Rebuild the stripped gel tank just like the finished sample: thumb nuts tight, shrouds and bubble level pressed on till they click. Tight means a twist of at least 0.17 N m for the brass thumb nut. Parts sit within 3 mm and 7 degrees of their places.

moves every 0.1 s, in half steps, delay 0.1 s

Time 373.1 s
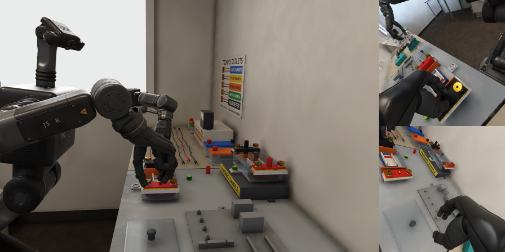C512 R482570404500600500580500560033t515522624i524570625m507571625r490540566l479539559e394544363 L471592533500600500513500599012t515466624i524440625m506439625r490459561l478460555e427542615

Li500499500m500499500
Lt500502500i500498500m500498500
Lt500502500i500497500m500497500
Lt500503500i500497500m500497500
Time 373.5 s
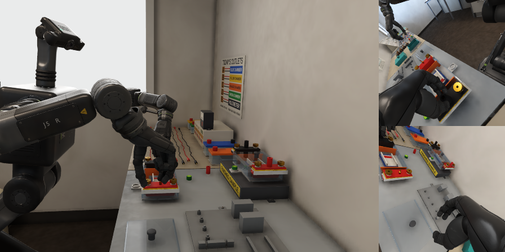C512 R482570404500600500580500560033t515522624i524570625m507571625r490540566l479539559e394544363 L471592533500600500513500599015t515468625i524439625m506438625r490459561l478460555e427542615

Lt500506500i500494500m500495500r500500502l500500502
Ll500501503
hold
Lm500498500r500500502l501501503
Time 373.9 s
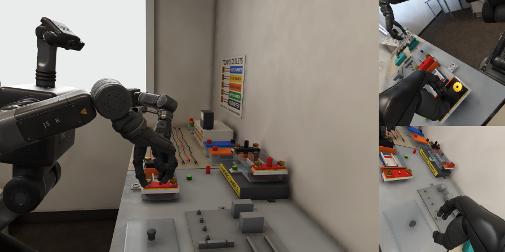C512 R482570404500600500580500560033t515522624i524570625m507571625r490540566l479539559e394544363 L471592533500600500513500599025t515473625i524433625m506433625r490459562l478460557e427542615

Lr500500502
hold
L498490501r500500502
L498478499
L496472486r500501501
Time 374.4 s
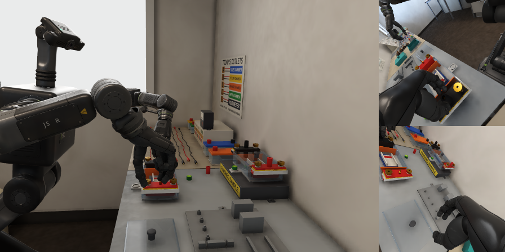C512 R482570404500600500580500560033t515522624i524570625m507571625r490540566l479539559e394544363 L471592533500600500513500599028t515475625i524432625m506432625r490459565l479461559e427542615

L496478472e516482483
L495490468
L496502478
L496510493
